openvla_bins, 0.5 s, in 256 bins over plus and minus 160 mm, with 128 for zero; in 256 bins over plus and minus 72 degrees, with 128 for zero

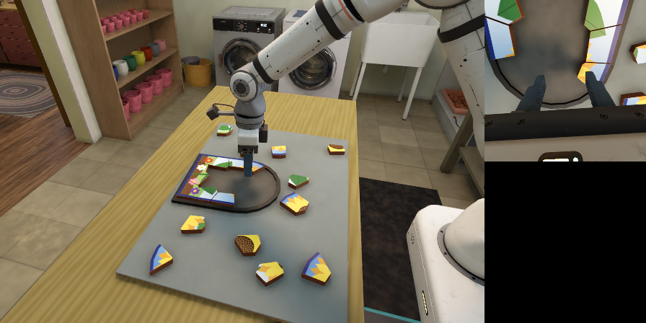R 17 7 776, 0 80 60, 6 -60 80, 56. Camera 539, -1 -80 -60

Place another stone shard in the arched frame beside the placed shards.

187 92 196 128 117 121 129
